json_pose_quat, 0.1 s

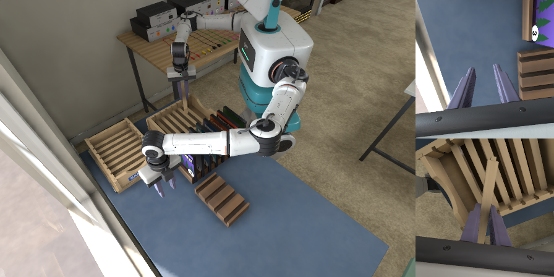R 419 -74 914, 0 -3 -100, 100 -2 0, 17. L 538 440 928, 0 0 -100, -85 -52 0, 38. Base. Camera 460 867 1693, -11 -63 -77, -98 18 -1
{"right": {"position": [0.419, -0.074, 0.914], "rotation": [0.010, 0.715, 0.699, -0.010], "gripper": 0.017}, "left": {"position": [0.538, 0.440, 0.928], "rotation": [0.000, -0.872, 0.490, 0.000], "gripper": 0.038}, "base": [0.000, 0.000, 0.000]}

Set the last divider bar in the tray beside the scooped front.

{"right": {"position": [0.392, -0.065, 0.914], "rotation": [0.011, 0.658, 0.753, -0.009], "gripper": 0.000}}
